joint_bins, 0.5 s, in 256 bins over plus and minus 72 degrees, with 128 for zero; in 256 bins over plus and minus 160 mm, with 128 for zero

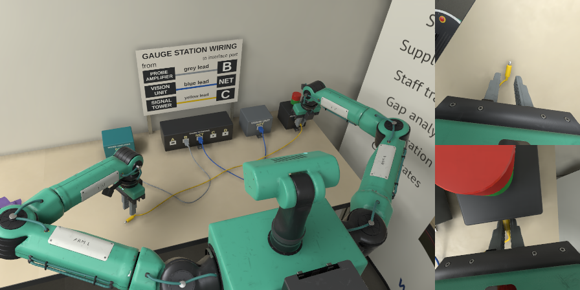R joints 103 48 -111 67 -82 71 -163, 751 -445 908, 22 0 -98, 1 -100 0, 11. L joints 124 63 -124 121 -80 87 -6, 462 344 924, -8 12 -99, 86 51 -1, 26. Torso joints 537. Base. Camera -353 315 1927, 70 -24 -67, -29 -96 3

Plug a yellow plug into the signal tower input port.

128 128 128 128 128 128 128 0 128 130 128 128 127 128 126 60 128 128 128 128
